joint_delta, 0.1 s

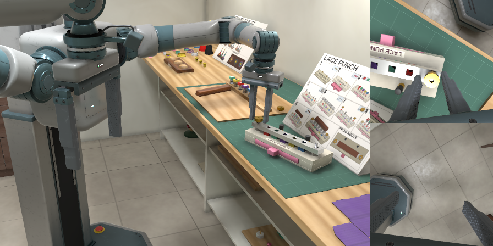R joints -1 116 20 119 -58 92 -145, 400 -451 1072, 0 0 -100, 0 -100 0, 128. L joints 94 46 -90 107 -86 93 -42, 583 250 887, -1 0 -100, -98 22 1, 39. Torso joints 589. Base. Camera 774 -987 1382, -32 86 -39, 94 35 0

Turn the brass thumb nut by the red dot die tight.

R500501501499501501500500 L507500492500504495824500 B500500500
